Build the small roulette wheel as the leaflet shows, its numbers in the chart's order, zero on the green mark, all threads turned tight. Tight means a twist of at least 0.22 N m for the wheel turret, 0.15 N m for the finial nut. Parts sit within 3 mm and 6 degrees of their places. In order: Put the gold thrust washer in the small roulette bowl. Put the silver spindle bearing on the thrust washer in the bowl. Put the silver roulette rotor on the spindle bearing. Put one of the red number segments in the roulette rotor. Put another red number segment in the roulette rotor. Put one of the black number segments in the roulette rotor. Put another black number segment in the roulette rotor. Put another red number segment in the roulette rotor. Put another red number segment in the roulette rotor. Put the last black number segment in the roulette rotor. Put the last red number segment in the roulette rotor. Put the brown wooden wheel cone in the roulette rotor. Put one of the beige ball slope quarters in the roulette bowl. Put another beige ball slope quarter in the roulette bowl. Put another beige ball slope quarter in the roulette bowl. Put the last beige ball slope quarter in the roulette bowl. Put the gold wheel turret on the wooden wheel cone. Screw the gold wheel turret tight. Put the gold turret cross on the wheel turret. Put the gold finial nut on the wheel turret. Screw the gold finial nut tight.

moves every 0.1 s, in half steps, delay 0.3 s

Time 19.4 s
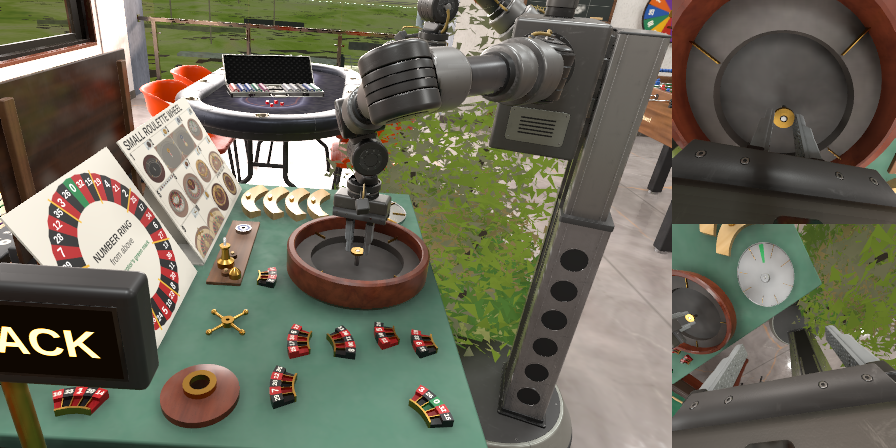C526 R560562548500600500537500593110e568475608 L521627471500600500405500530027e524529418

L500514500
L500510500
hold
hold
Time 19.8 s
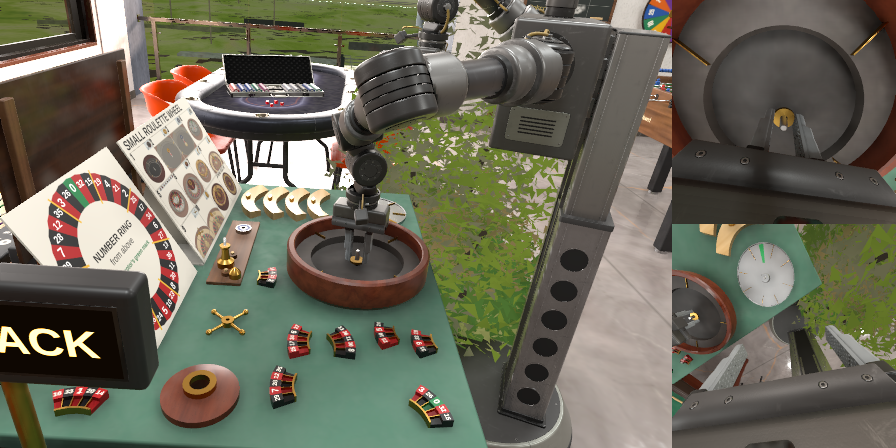C526 R560562548500600500537500593110e568475608 L521632471500600500405500530027e524532419

hold
L501500502500500500514
hold
hold
hold
